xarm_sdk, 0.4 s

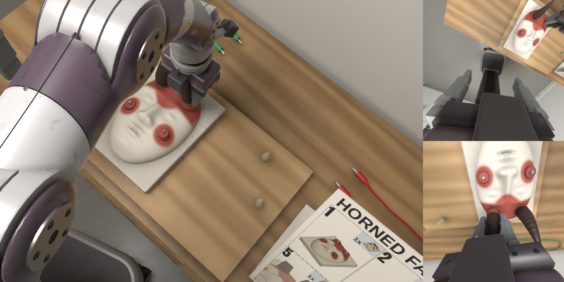R 532 -187 120, -1 1 -100, 20 98 1, 31. L 348 39 365, 0 0 -100, 0 -100 0, 94. Base. Camera 194 -343 857, 34 10 -94, 42 -91 6
right.set_servo_cartesian([531.6, -186.6, 120.3, 179.7, -0.6, 168.3])
right.set_gripper_position(278)
left.set_servo_cartesian([348.4, 38.9, 364.9, -180.0, 0.0, 0.0])
left.set_gripper_position(850)
base.move(0.0, 0.0, 0.0)

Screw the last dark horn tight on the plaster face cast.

right.set_servo_cartesian([531.7, -187.0, 110.1, 179.7, -0.7, 168.3])
right.set_gripper_position(191)
left.set_servo_cartesian([348.4, 38.8, 364.4, -179.9, 0.1, 0.0])
base.move(0.2, 0.0, 0.0)
